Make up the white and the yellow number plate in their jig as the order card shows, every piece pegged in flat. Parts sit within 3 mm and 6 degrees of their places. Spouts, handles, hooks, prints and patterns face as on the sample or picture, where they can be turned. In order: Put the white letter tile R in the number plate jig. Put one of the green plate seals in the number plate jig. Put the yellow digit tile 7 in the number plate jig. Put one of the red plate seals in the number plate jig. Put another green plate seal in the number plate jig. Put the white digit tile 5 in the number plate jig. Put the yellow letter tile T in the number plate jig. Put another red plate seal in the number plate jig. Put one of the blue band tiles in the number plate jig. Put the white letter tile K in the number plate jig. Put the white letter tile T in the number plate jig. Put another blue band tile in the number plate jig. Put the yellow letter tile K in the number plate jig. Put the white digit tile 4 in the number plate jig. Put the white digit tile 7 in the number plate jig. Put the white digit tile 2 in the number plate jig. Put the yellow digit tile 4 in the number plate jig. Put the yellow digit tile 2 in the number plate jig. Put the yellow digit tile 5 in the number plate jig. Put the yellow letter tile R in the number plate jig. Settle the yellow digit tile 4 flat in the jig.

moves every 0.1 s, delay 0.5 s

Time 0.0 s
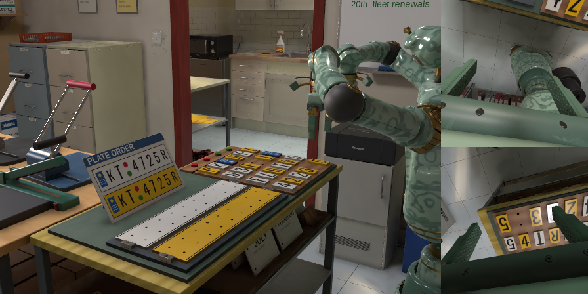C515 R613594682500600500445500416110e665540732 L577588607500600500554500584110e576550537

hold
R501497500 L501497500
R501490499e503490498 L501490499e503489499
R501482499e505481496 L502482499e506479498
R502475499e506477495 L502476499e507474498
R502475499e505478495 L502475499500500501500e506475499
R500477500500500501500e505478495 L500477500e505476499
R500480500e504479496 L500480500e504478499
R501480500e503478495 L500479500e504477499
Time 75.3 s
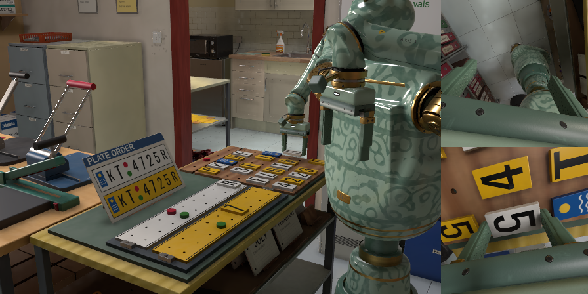C515 R576638725500600500415500553075e606522702 L565564485500600500460500591110e627522450

R453499462500501500500e468505502
R456499460
R458499458
R460499456
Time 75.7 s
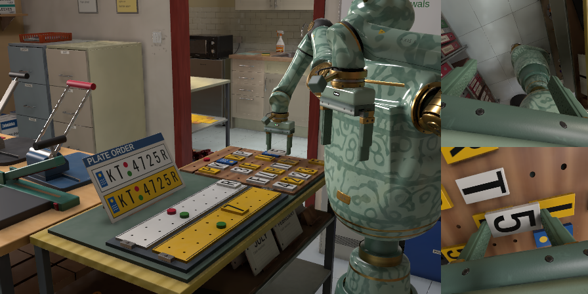C515 R557635714500600500415500553075e593517702 L565564485500600500460500591110e627522450

R462499454
R464499451499500500500e474528504
R467500450e475533504
R470499449e473537501
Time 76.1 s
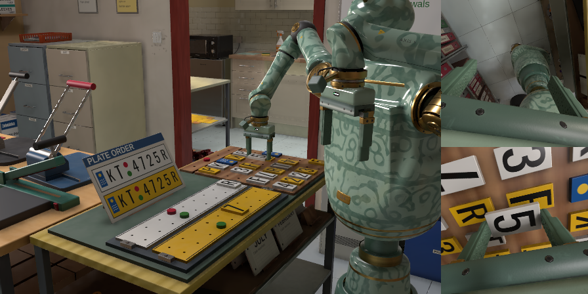C515 R537635697501600501415500553075e578519703 L565564485500600500460500591110e627522450

R472499447
R474499445
R478501445
R482504448
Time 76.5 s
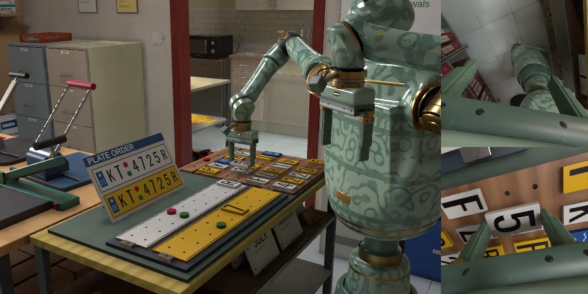C515 R520635677501600500415500553075e565528704 L565564485500600500460500591110e627522450

R485506453e473550478
R490507464e478534479
R494507477
R498507490
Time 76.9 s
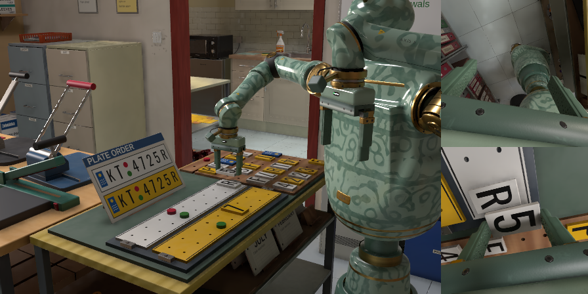C515 R508635653500600500416500554075e553547703 L565564485500600500460500591110e627522450

R500505498
hold
R501500500
hold
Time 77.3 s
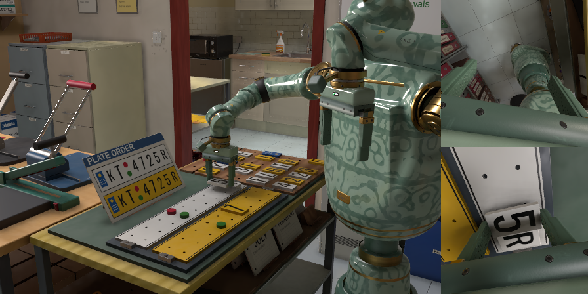C515 R502638635500600500416500554075e541569695 L565564485500600500460500592110e627522450

hold
R500501501
R501502502
R501502501
R500502500
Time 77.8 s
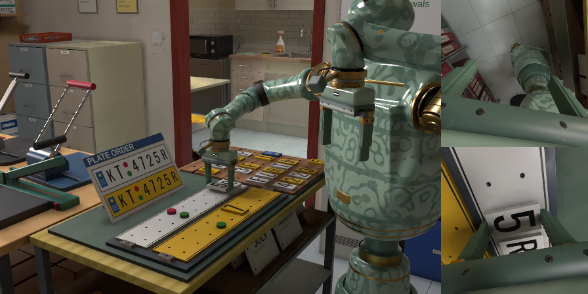C515 R502640633500600500416500554075e540571693 L565564485500600500460500591110e627522450

R500504500
R500505500
R501506500
R501507501
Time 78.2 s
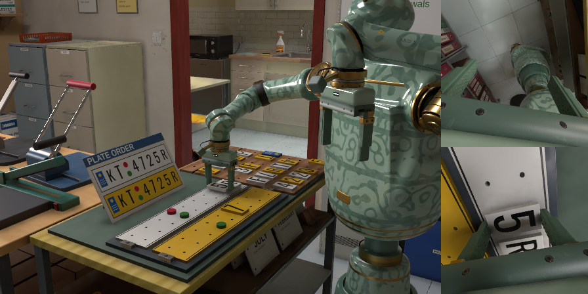C515 R502641634500600500416500554075e540571693 L565564485500600500460500591110e627522450

R501508501
R501508501
R501509501
hold
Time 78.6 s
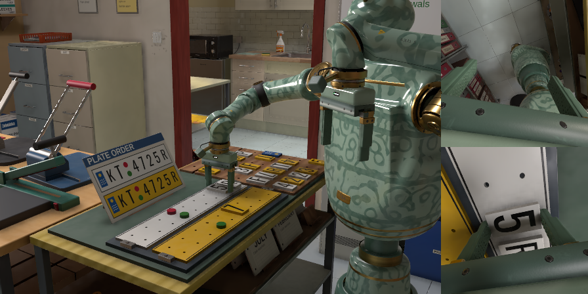C515 R502642633500600500416500554075e540572693 L565564485500600500460500591110e627522450

hold
R501505501
R501501501500499499513
hold
R501500500500500499500
hold
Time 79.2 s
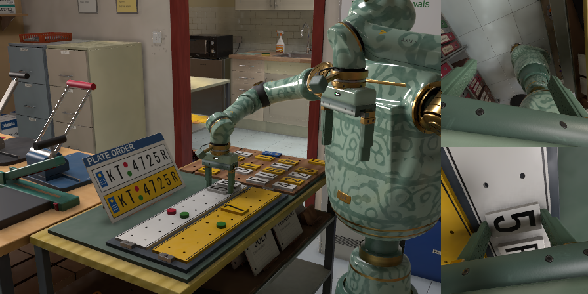C515 R502643633499600500416499554075e540573693 L565564485500600500460500591110e627522450

hold
R500497500
R500494500
R500491501
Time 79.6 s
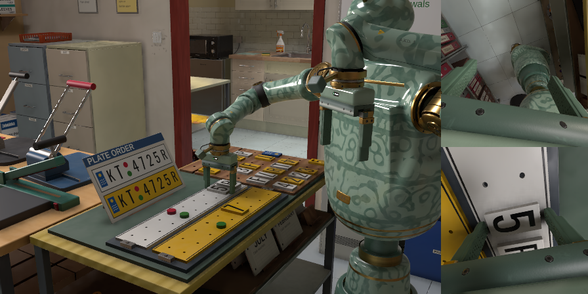C515 R502643634499600500415499553088e540572693 L565564485500600500460500591110e627522450

R501489502500501500500
R502487508500507500500
R502488517500515500503
R505491530500525499500
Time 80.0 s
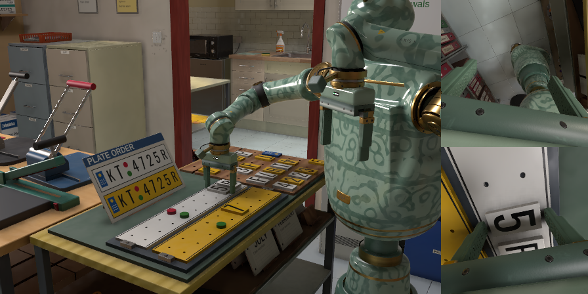C515 R502642634500600500416500554088e540572693 L565564485500600500460500591110e627522450

R507494540500534499500
R510497546500540500500
R512499549500543500500
R513499550500544499500
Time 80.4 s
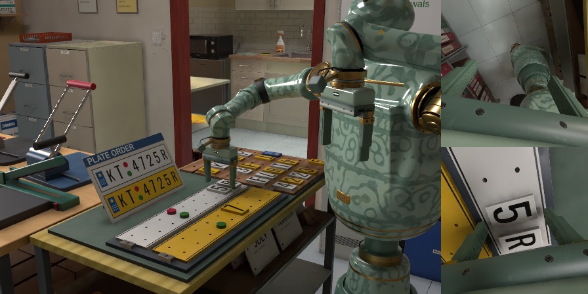C515 R502637636500600500420500560090e541569694 L565564485500600500460500591110e627522450

R515499549500544499500
R517500549500544500500e523468503
R519500548500544500500e524475503
R521500547500544499500
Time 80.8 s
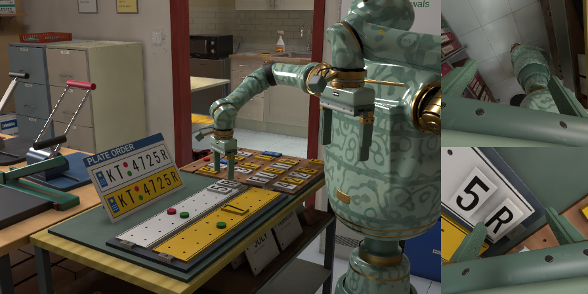C515 R506635654500600500461500592091e549554702 L565564485500600500460500591110e627522450

R522500546500544499500
R524500545500543499500
R526500544500543499500
R528500543500543500500e521491500
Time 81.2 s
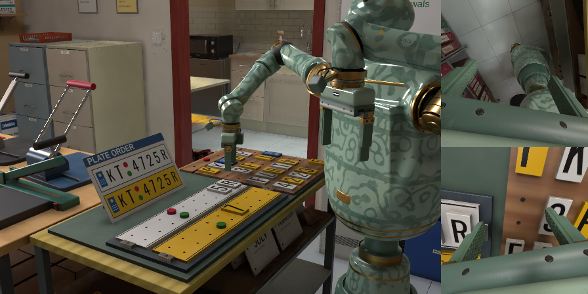C515 R512635676500600500527500596091e559536704 L565564485500600500460500591110e627522450

R529500542501543499500e522494501
R531501541500543499500
R532502539500543499500
R531504536500540499500
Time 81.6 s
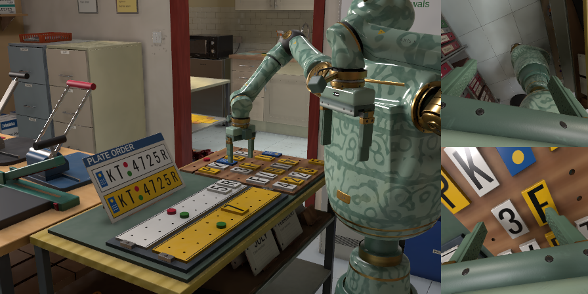C515 R521635693500600500576500565091e569527705 L565564485500600500460500591110e627522450

R528507532500536499500
R521509523500526500500
R514509514501516500500e505508503
R507507507501508499500
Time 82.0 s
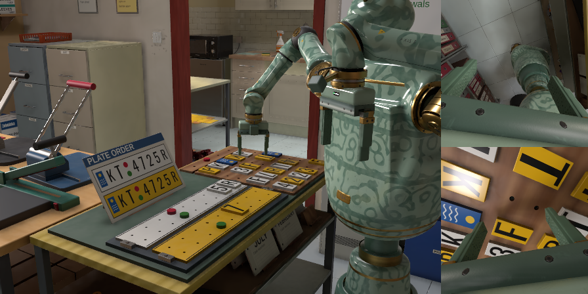C515 R536635714500600499600500496091e579524705 L565564485500600500460500591110e627522450

R502505502
R500503500500500500500
hold
hold
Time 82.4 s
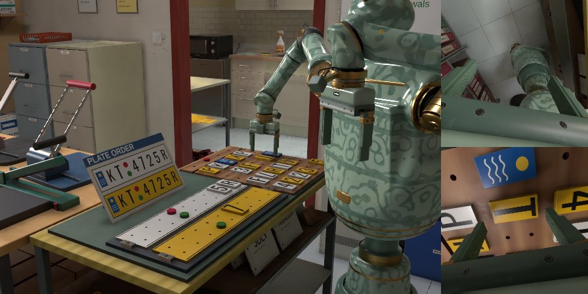C515 R546638725500600499588500452091e584525706 L565564485500600500460500591110e627522450

hold
R499502498500499500500
R498506497500498500500
R499508498
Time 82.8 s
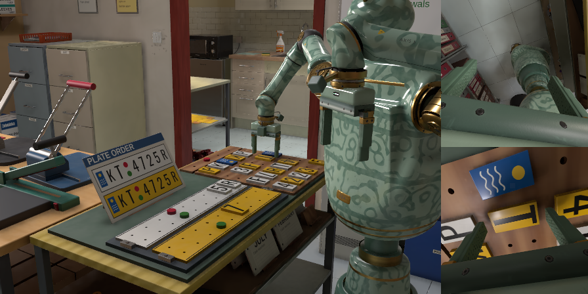C515 R548641727500600500584500446091e584527707 L565564485500600500460500591110e627522450

R500508500
R500506500
R500503500500500500460
R500501500500500500460
R500500500500500500460
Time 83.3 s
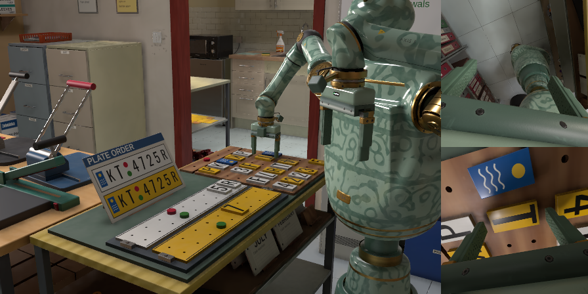C515 R547642727500600500585500447091e584528707 L565564485500600500460500591110e627522450

R500500500500500500490
R500500500500500500490
R501497500500500500490
R501494500
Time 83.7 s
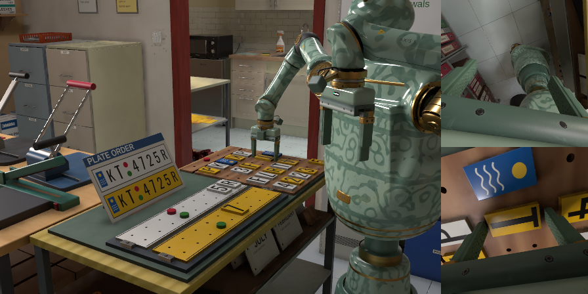C515 R547645727500600500585500448075e582529707 L565564485500600500460500591110e627522450

R500489500
R498486498500499500500
R494485492500495500500
R488485484500490500500
R480488471500483500500
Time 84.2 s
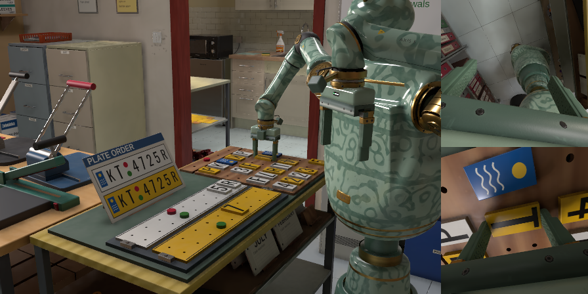C515 R547644727500600500585500448075e582529707 L565564485500600500460500591110e627522450

R472491461500476500500e487494497
R468495453500472500500
R467498449499470500500
R468500447499470501500
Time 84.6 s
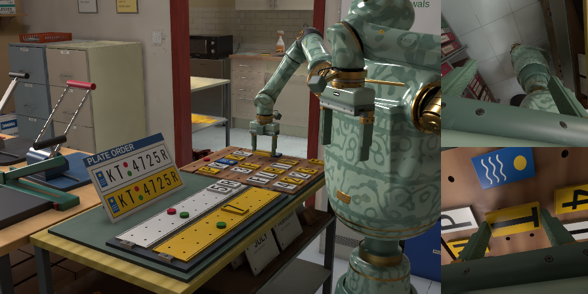C515 R546639725500600500587500450075e584525706 L565564485500600500460500591110e627522450

R469500447500470501500
R471499446500470500500
R472499445499470500500
R473499445499469501500
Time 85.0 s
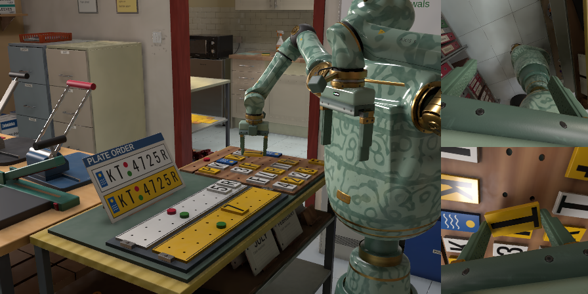C515 R533635706501600501599500488075e578522704 L565564485500600500460500591110e627522450

R474499444500469501500
R476499443500470501500
R478499443499470501500
R479499443499470500500
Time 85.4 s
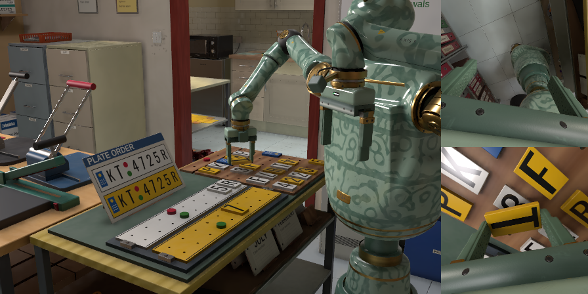C515 R519635683501600500594499533075e566527704 L565564485500600500460500591110e627522450

R480499442500470500500e470569478
R483500441500469501500
R484499439500469501500
R486499440500470501500
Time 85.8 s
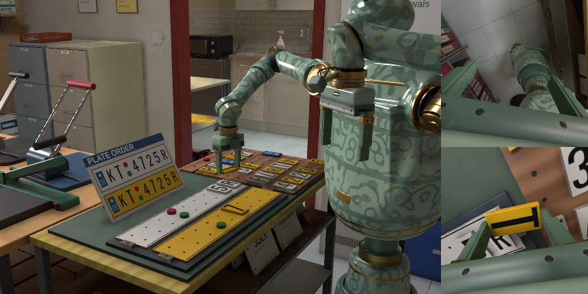C515 R508635658500600500569500572075e554542703 L565564485500600500460500591110e627522450

R487499440500469501500
R489499439500469501500
R491499439500469501500
R493499439499469500500e472499449
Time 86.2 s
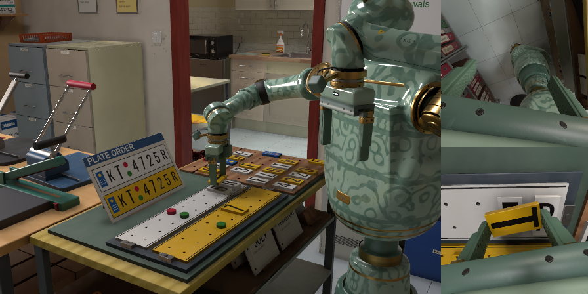C515 R500635632500600500529500596075e541570694 L565564485500600500460500592110e626522450

R494499439499470500500e475494448
R496500439499470501500
R497501440499470501500
R499503443499472500500
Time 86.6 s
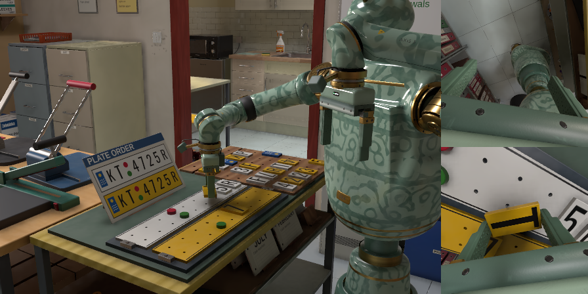C515 R494635605500600501483499599075e525581673 L565564485500600500460500591110e627522450

R500506449499475500500
R500508462499482500500
R501509476499489500500
R501508490499494500500
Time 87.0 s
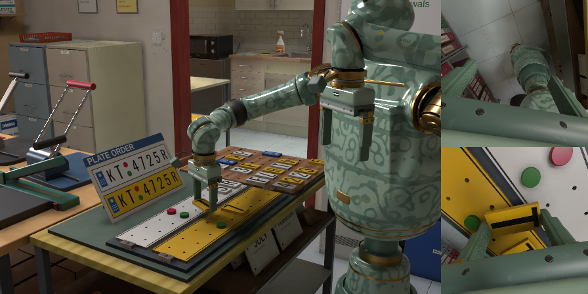C515 R491635582500600501445499584075e515580649 L565564485500600500460500591110e626522450

R501506498
hold
hold
hold
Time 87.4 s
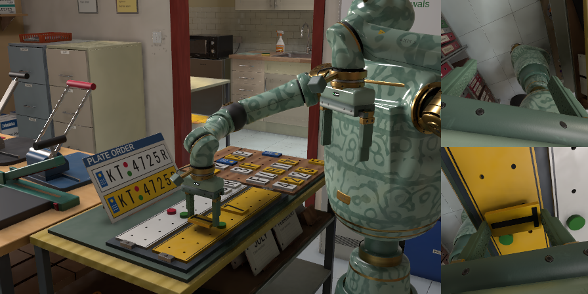C515 R491638558500600501417500557075e512578628 L565564485500600500460500591110e626522450

hold
hold
hold
hold
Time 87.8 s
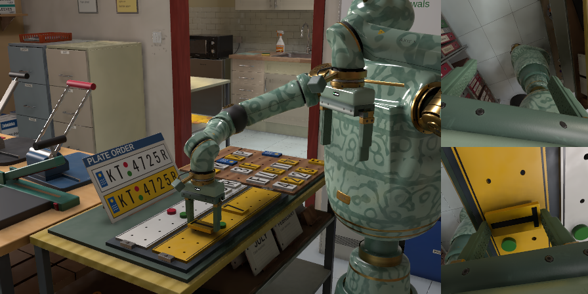C515 R491640557500600500415500553075e513580625 L565564485500600500460500591110e627522450

R500501501
R500503501
R500503501
R500503500
R500505500
R501506500
R501506500500501500500
R501507500
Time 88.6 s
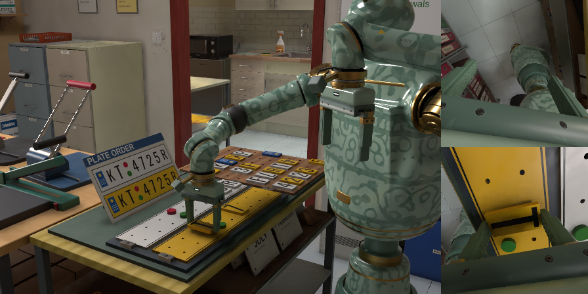C515 R491641557500600500416500554075e513580626 L565564485500600500460500591110e627522450

R500508500500500500500
R500509501
hold
hold
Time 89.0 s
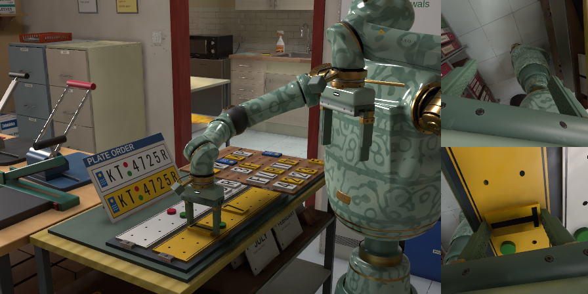C515 R491642557500600500416500554075e513581625 L565564485500600500460500591110e627522450

R500505501
R501501501500500500513
hold
R500500500
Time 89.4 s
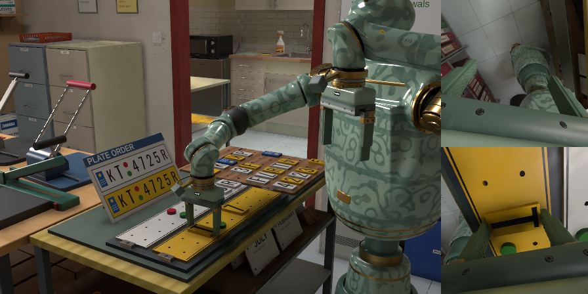C515 R491643557500600500416500554075e513581625 L565564485500600500460500592110e626522450

hold
R500499500
R500497500
R500494500
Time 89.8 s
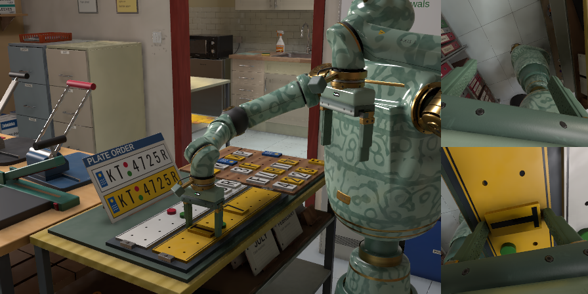C515 R491644557500600500416500554088e513581625 L565564485500600500460500591110e627522450

R501490501
R501487503
R502486510
R503487520500500500460
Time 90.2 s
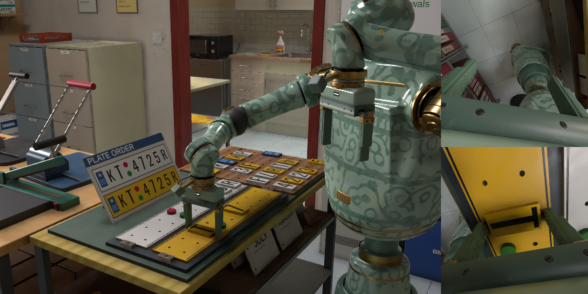C515 R491643557500600500416500554088e513581625 L565564485500600500460500591110e627522450

R504490536500500500460
R505493549500500499473
R506497557
R507500561
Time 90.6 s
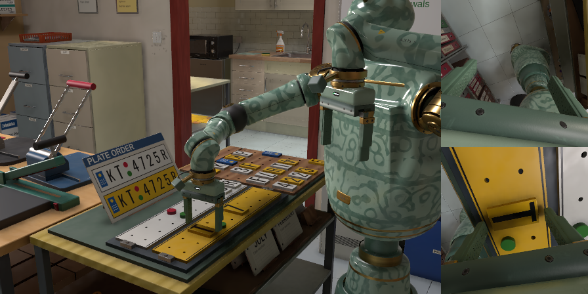C515 R491639558500600500416500554088e513579626 L565564485500600500460500591110e627522450

R507501562
R506501562
R505500562
R505500562
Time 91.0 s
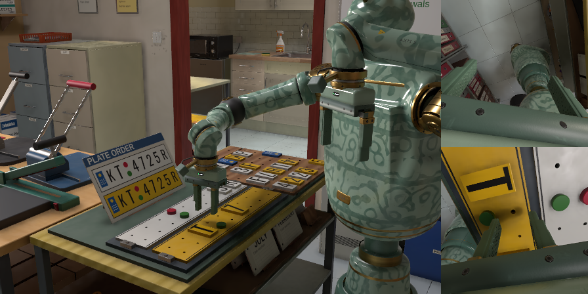C515 R493635575500600500416500554044e512577641 L565564485500600500460500591110e627522450

R505501562500500500500
R504500562
R503500561
R503500561
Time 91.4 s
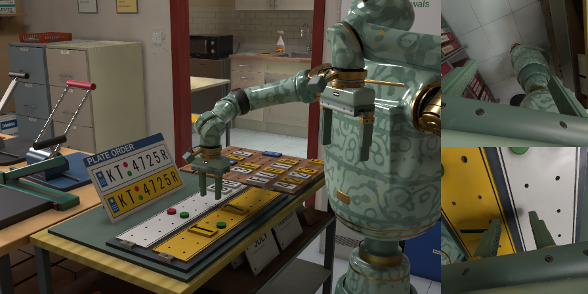C515 R495635602500600500416500554044e519574667 L565564485500600500460500591110e627522450

R502500561
R500500562
R499500562
R498500561
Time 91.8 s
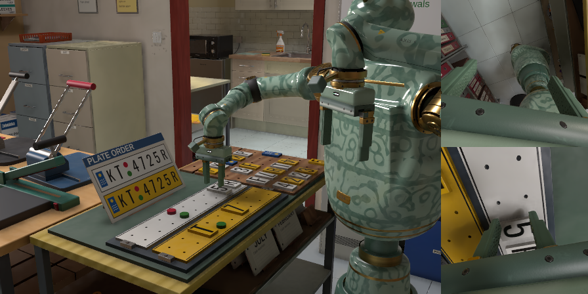C515 R497635629500600500416500554044e532567688 L565564485500600500460500591110e627522450

R497500561
R496500561
R495500561500500501500
R493500560
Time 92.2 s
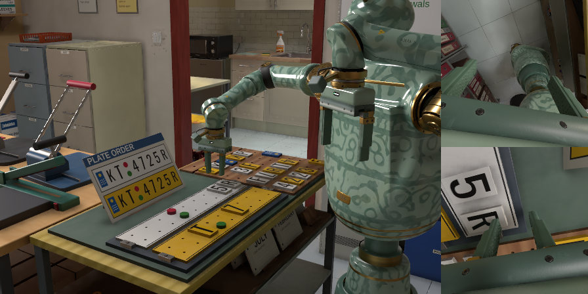C515 R498635656500600500416500554044e547557700 L565564485500600500460500591110e627522450

R491501561
R490502560
R489505556
R490508550
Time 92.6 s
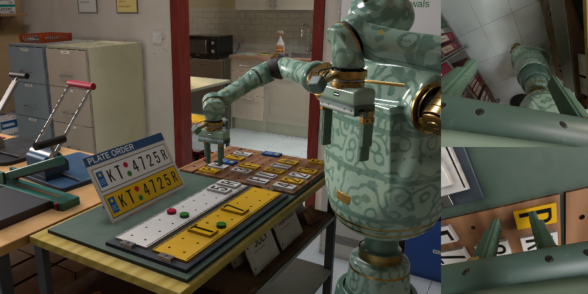C515 R496635683500600500416501554044e556549705 L565564485500600500460500591110e627522450

R492510536
R494510522
R497509510
R499506503
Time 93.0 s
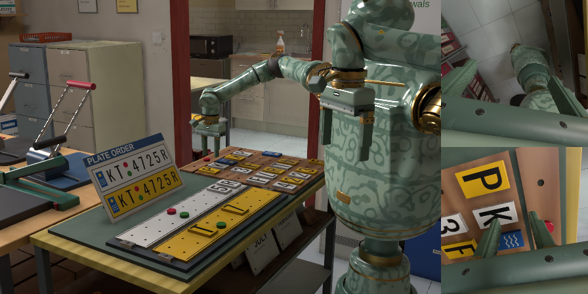C515 R492635710500600499416500554044e557548705 L565564485500600500460500591110e627522450

R500503500
hold
hold
hold
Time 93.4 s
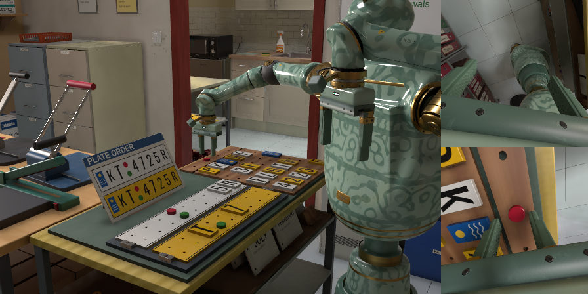C515 R490639724500600499416501554044e552554703 L565564485500600500460500591110e627522450

hold
hold
R501500499
hold
hold
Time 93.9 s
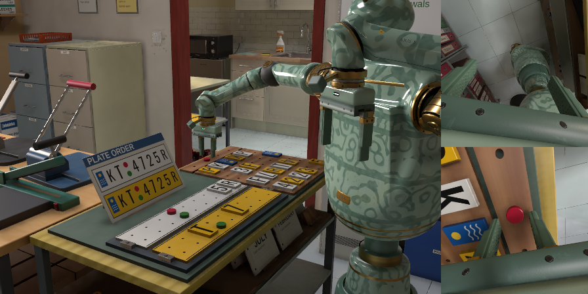C515 R489641724500600500416500554044e551555702 L565564485500600500460500591110e627522450

hold
R500502500
R499506500
R500508500
R500508501
R500506501
R500504500500500501460
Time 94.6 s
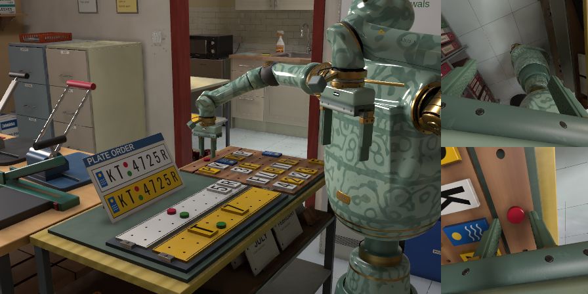C515 R489641724500600500416500554044e551555703 L565564485500600500460500591110e627522450

R500502499500500501460
R500500500500500500470
hold
hold
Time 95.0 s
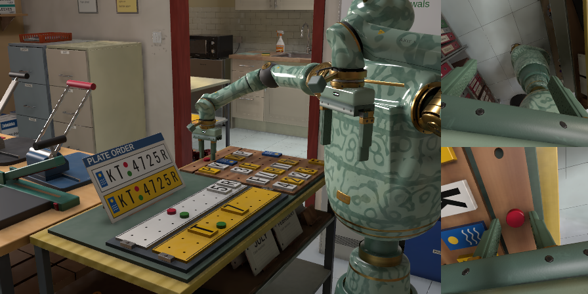C515 R489644724500600500416500554044e550557702 L565564485500600500460500591110e627522450

R501497500
R501493500
R500488499
R501485498
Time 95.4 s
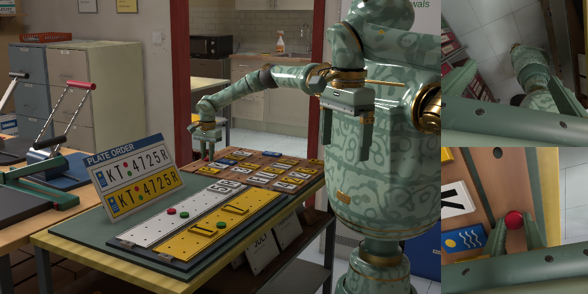C515 R489645724500600500416500554026e549557702 L565564485500600500460500591110e627522450

R503483491
R505484480
R509487466
R512491453e516489507
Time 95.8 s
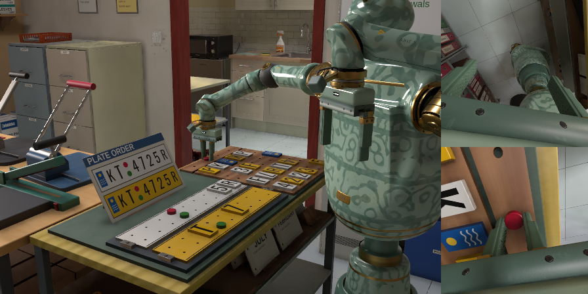C515 R489644724500600500416500554026e550556702 L565564485500600500460500591110e627522450

R512495445500500499500
R511498441
R510500439
R508500439
